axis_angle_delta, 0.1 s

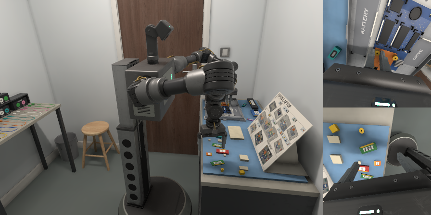R 397 -187 904, 0 0 -100, -93 -36 0, 110. L 491 518 863, 0 1 -100, -98 -18 0, 15. Base. Camera 414 -1078 1509, -26 88 -40, 96 27 -4

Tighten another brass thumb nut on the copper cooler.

right position: 0.0 0.0 0.0
left position: 0.0 -0.1 0.0; rotation: 0.00 0.00 -1.00 9.7; gripper: 1.0
base: 0.0 0.0 0.0
